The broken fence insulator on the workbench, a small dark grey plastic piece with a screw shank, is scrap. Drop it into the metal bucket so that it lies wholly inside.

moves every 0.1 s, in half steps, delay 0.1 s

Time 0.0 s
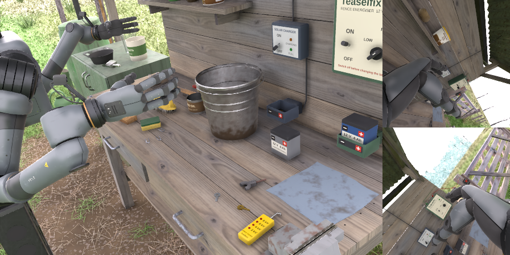C528 R466561436552490585585494447096t517487622i529606624m506607625r482607621e352621431 L419561611558485420419494442096t517513622i529394624m506393625r482393621e309618591

hold
Rm500498500
Rm500481499r501490501
Rm500456486r504458495
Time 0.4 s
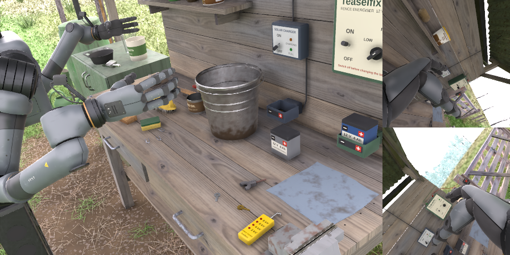C528 R466561436552490585585494447096t517487622i529606624m506602625r482605621e352621431 L419561611558485420419494442096t517513622i529394624m506393625r482393621e309618591

Ri500499500m500444464r505437468
Rm500457457r504447448
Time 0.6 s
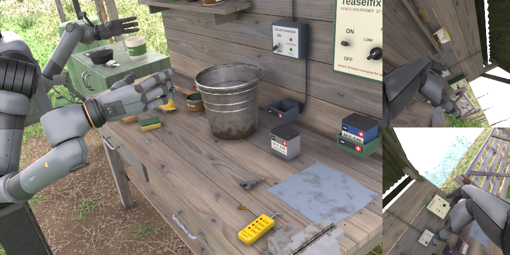C528 R466561436552490585585494447081t517487622i529606624m506564611r486566615e352621431 L419561611558485420419494442096t517513622i529394624m506393625r482393621e309618591

Rm500480468r501474453
hold
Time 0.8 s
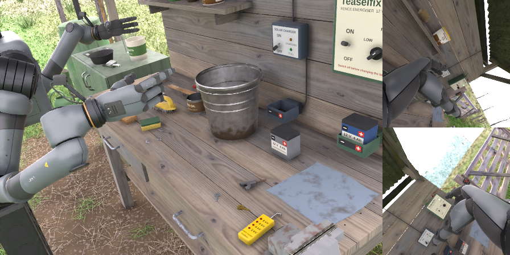C528 R466561436552490585585494447072t517487622i529605624m506546587r487541582e352621431 L419561611558485420419494442096t517513622i529394624m506393625r482393621e309618591

Rm500498493r500500492
Ri500499501m500500495r500500497
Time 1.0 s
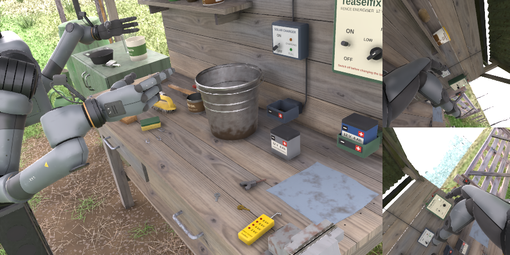C528 R466561436552490585585494447071t517487622i529605624m506544579r487540569e352621431 L419561611558485420419494442096t517513622i529394624m506393625r482393621e309618591

R515512507498504503500t500506502i499489502m500500496
R540528517494508511500t500511502i498483502e504488470
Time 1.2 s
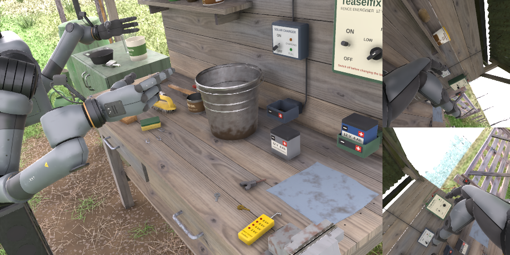C528 R466561436553491585584494447070t517487622i529605624m506544576r487540567e352621431 L419561611558485420419494442096t517513622i529394624m506393625r482393621e309618591

R560546527491512518500t500512501i499486500e498468435
R569562532488516524500t500512500i499491499
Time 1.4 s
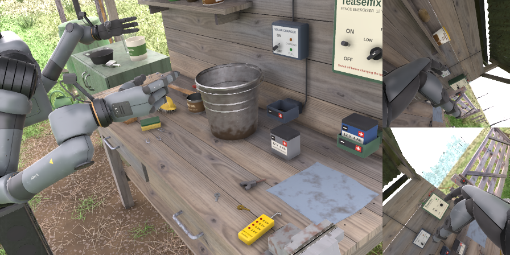C528 R471565439556495583583496444057t517495624i528592626m506544575r487540567e352620428 L419561611558485420419494442096t517513622i529394624m506393625r482393621e309618591

R567574535486518527500t500510500i499491500
R564578535485520529500t500512500i499488500
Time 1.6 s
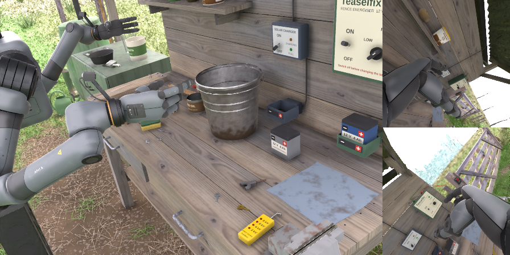C528 R481575443562507578578502438045t517503624i527586625m506544575r487540567e355615419 L419561611558485420419494442096t517513622i529394624m506393625r482393621e309618592

R557578535485522532500t500513500i500495500
R552578534485522532500t500511500i500495500
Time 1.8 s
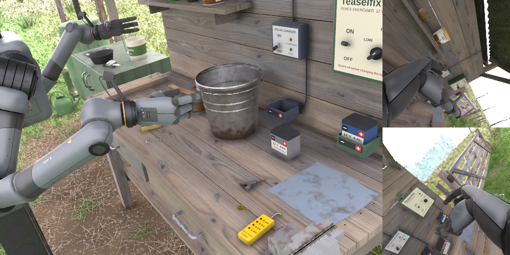C528 R486582446565515574575506434037t517508624i526579625m506544575r487540567e357616418 L419561611558485420419494442096t517513622i529394624m506393625r482393621e309618592

R546576532485522532500t500501500i500495500e561534539
R543576532483522530500t501509499i499485498m500500498r500501498e560532543
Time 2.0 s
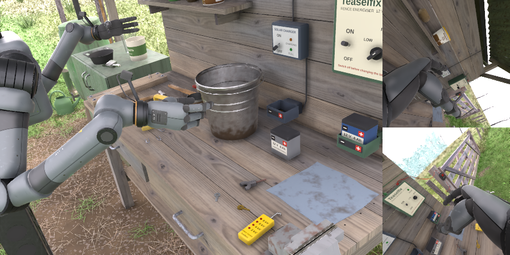C528 R491591450568526568568510428030t517515624i526578625m506544575r487540567e363619421 L419561611558485420419494442096t517513622i529394624m506393625r482393621e309618592

R533562526486518524500t499500500i500499500m500500501r500501500e549522534
R519538515491510518500t500503500i500498500m500500501e532512521
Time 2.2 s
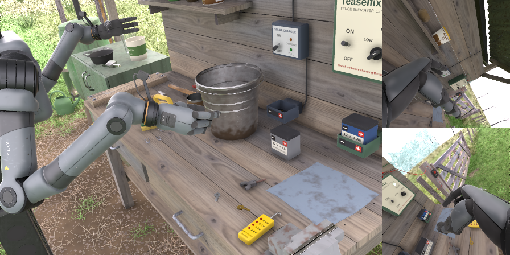C528 R496599453570537561561513422023t517517623i526570624m506544574r487540566e370623425 L419561611558485420419494442096t517513622i529394624m506393625r482393621e309618592

R510524510493506512500t500498500i501507501m500500501r500500501e521508512
R507520508495506509500t500499500e518504507
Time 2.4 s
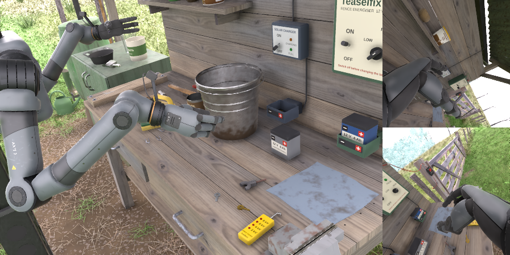C528 R497602454570543558558514420024t517517624i526572625m506544575r487541567e373624428 L419561611558485420419494442096t517513622i529394624m506393625r482393621e309618591

R508520509495506509500e517496488
R511518509497506508500e522478453
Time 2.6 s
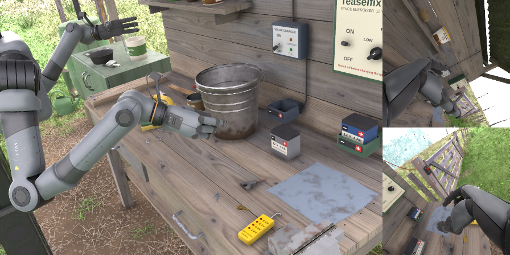C528 R498605455570545556556514418026t517517624i526575625m506544575r487541567e375625429 L419561611558485420419494442096t517513622i529394624m506393625r482393621e309618591

R512518507495506506500e533438391
R513524510495506509500e554392352
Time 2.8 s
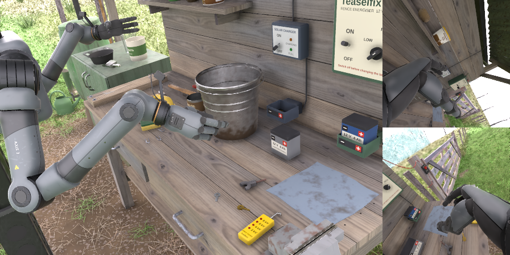C528 R499607456570548553554515417027t517516624i526576625m506544575r487541567e377623425 L419561612558485420419494442096t517513622i529394624m506393625r482393621e309618591

R514536514493508515500e578374370
R518544517492510517500e589394420
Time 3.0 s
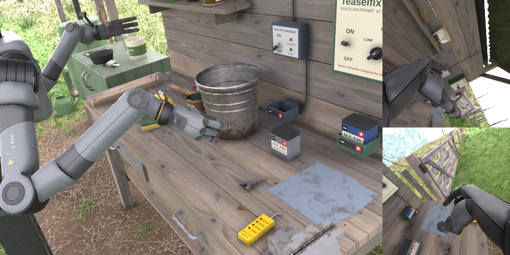C528 R501612458568554549550515415027t517516624i526576625m506544575r487541567e387605403 L419561611558485420419494442096t517513622i529394624m506393625r482393621e309618591

R519546521491512518500e587426465
R525558530490514523500e597452500
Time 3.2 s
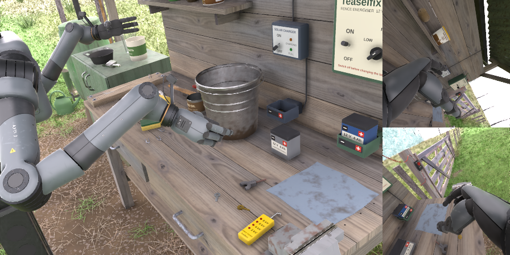C528 R502616459567558546546515413027t517516624i526576625m506544575r487541567e392600400 L419561611558485420419494442096t517513622i529394624m506393625r482393621e309618591

R528570535486518527500e606472528
R528580538485520529500e605490548
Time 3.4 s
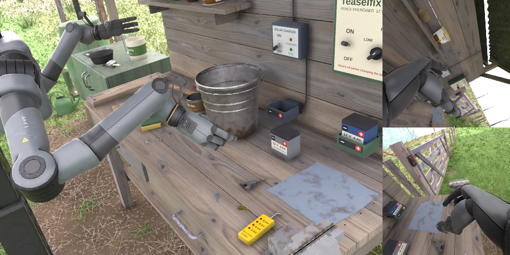C528 R505623462564566539540515410027t517516624i526576625m506544575r487541567e402595400 L419561611558485420419494442096t517513622i529394624m506393625r482393621e309618591

R530582539486520530500e597502564
R528588542485520532500e590510577
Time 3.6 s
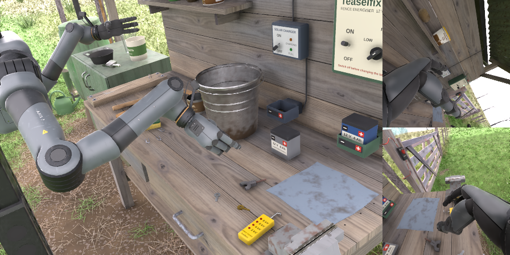C528 R508632466560574530531513406027t517516624i526576625m506544575r487541567e413594405 L419561611558485420419494442096t517513622i529394624m506393625r482393621e308618591

R527590547485520532500e581514588
R526592551486518530500e572516599 L499500502
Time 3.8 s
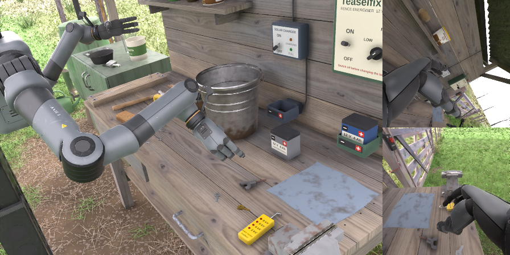C528 R511642470553582521522511403027t517516624i526576625m506544575r487541567e423595413 L419561611558485420419494442096t517513622i529394624m506393625r482393621e309618591

R524594553486518527500e563512607
R521590550487516526500e558502607
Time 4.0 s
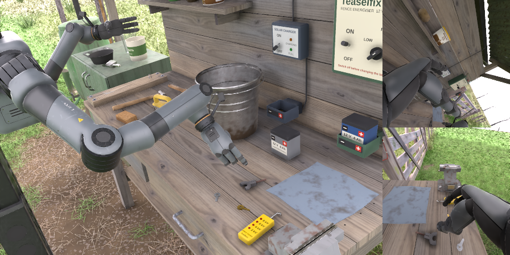C528 R514655476543590511512507401027t517516624i526576625m506544575r487541567e434597429 L419561611558485420419494442096t517513622i529394624m506393625r482393621e308618591

R521582545488514521500e550492604
R516572538493508512500e538488587
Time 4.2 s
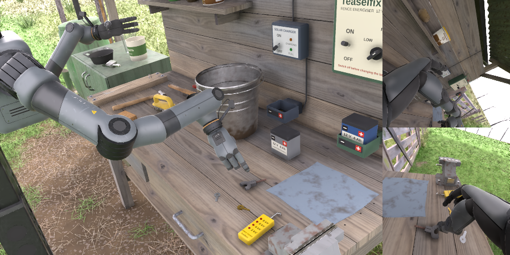C528 R515662480537593507508504400027t517516624i526576625m506544575r487541567e437597435 L419561611558485420419494442096t517513622i529394624m506393625r482393621e308618591

R512560530e524490566
R506534515e511494534
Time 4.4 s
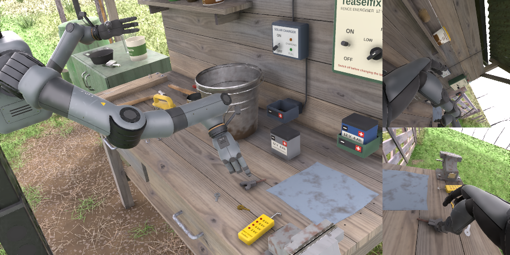C528 R517672485534594503505502400027t517516624i526576625m506544575r487541567e442595449 L419561612558485420419493442096t517513622i529394624m506393625r482393621e309618591

hold
R498500499
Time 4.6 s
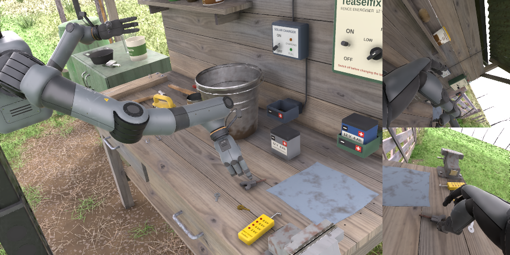C528 R518673485534594503505502400027t517516624i526576625m506544575r487541567e443595450 L419561612558485420419493442096t517513622i529394624m506393625r482393621e309618591

hold
R502502501
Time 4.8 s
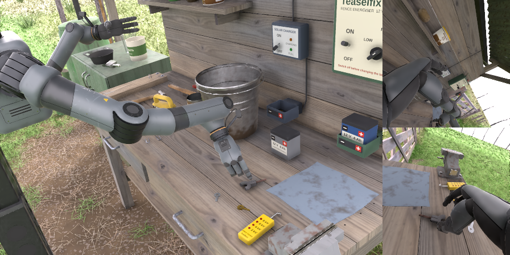C528 R517673485534594504505502400027t517516624i526576625m506544575r487541567e443595450 L419561611558485420419494442096t517513622i529394624m506393625r482393621e309618591

R512520502e507496521
R520540503e511492544
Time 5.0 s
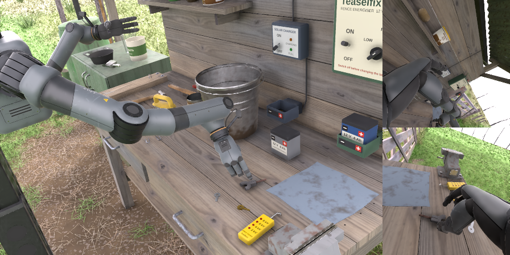C528 R518675485534594504505502400027t517516624i526576625m506544575r487541567e443595452 L419561611558485420419494442096t517513622i529394624m506393625r482393621e309618591

R519546502e510492549
R512538502t500503500i500497500e505496542
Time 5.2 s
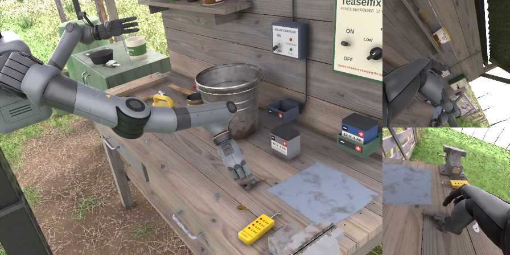C528 R520679486534594504505502400027t517516624i526576625m506544575r487541567e444594455 L419561611558485420419494442096t517513622i529394624m506393625r482393621e309618591

R506528499t500506500i500495500e502498530
R501520498i500495500e500500523
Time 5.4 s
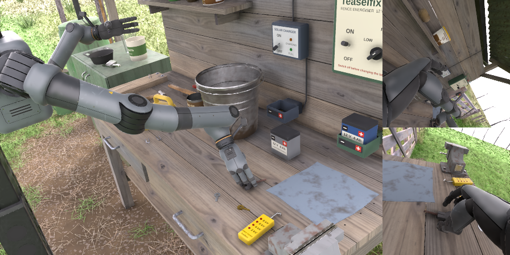C528 R521683486534594504505502400024t517519624i526574625m506544575r487541567e444594461 L419561611558485420419494442096t517513622i529394624m506393625r482393621e309618591

R501512498t500505500i500495500e500500513
Rt500504500i500495500
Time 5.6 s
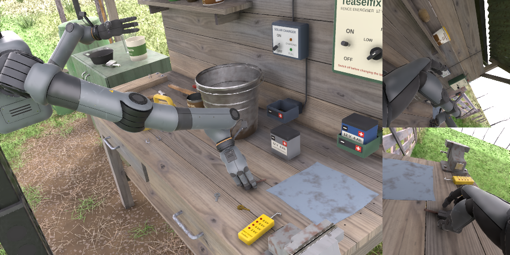C528 R521685486534594504505502400020t517521624i526571625m506544575r487541567e444594462 L419561611558485420419494442096t517513622i529394624m506393625r482393621e309618591

Rt500504500i500495500
R498500499t500504500i500495500
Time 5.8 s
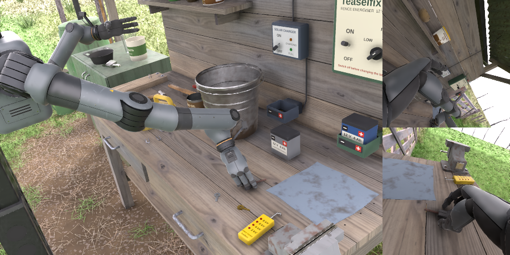C528 R522685486534594504505502400015t517524624i525567625m506544575r487541567e444594463 L419561611558485420419494442096t517513622i529394624m506393625r482393621e309618591

Rt500504500i500494500
Rt500504500i500494500
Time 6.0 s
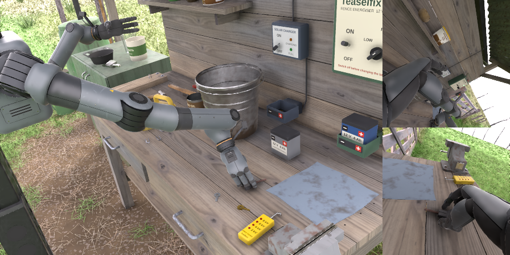C528 R521685486534594504505502400012t517526624i525565625m506544575r487541567e444594463 L419561611558485420419494442096t517513622i529394624m506393625r482393621e309618591

Rt500504500i500494500
Rt500505500i500494500
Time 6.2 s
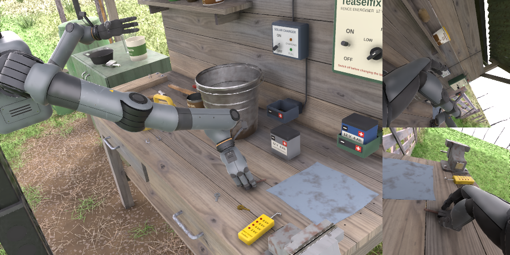C528 R521685486534594504505502400008t517528624i525562625m506544575r487541567e444594463 L419561611558485420419494442096t517513622i529394624m506393625r482393621e309618591

Rt500502500
Rt500505499i499494498m500500499r500500499
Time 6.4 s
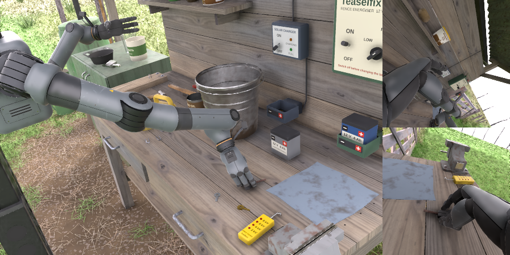C528 R521685486534594504505502400006t517529624i525560626m506544575r487541567e444594463 L419561611558485420419494442096t517513622i529394624m506393625r482393621e309618591

Rt501511496i499489495m500500497r500500497
Rt502516495i499485493
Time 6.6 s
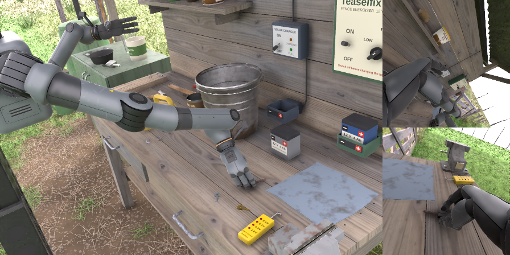C528 R521685486534594504505502400005t516529624i525558625m506544574r487541566e444594463 L419561611558485420419494442096t517513622i529394624m506393625r482393621e309618591

R500496500m500500497r500500497
R502476501t504516495i499485494m500500497r500500497
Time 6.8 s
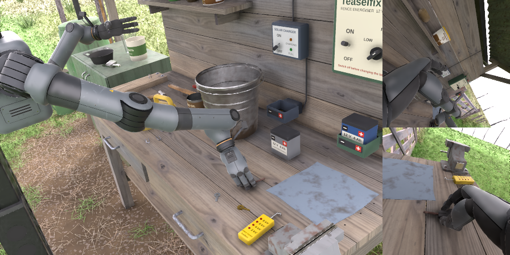C528 R521685486534594504505502400004t515530623i524558624m506544572r487541564e444594463 L419561611558485420419494442096t517513622i529394624m506393625r482393621e309618591

R502450501m500500497r500500497e518468471
R500426500500498500500m500500497r500500497e525448456
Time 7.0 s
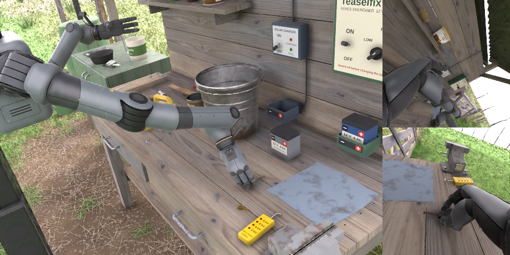C528 R522682486534594504505502400004t515531623i524558624m506544571r487541562e445593461 L419561611558485420419494442096t517513622i529394624m506393625r482393621e309618591

R501408498500496500500
R500396500497488500500m500500497r500500497
